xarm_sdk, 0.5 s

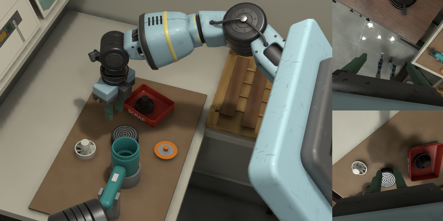R 563 -515 86, 1 1 -100, -56 -83 -1, 32. L 540 92 296, 0 0 -100, 0 -100 0, 110. Base. Camera 454 472 1151, -2 -69 -73, -100 -4 7
right.set_servo_cartesian([562.7, -515.2, 86.4, -179.4, -0.3, -33.8])
right.set_gripper_position(244)
left.set_servo_cartesian([540.2, 91.9, 296.5, 180.0, 0.0, 0.0])
left.set_gripper_position(850)
base.move(0.0, 0.0, 0.0)

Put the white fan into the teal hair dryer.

right.set_servo_cartesian([632.6, -434.8, 78.2, -179.3, -0.4, -33.7])
left.set_servo_cartesian([540.2, 91.8, 296.4, 180.0, 0.0, 0.0])
base.move(-0.3, -0.1, 0.0)
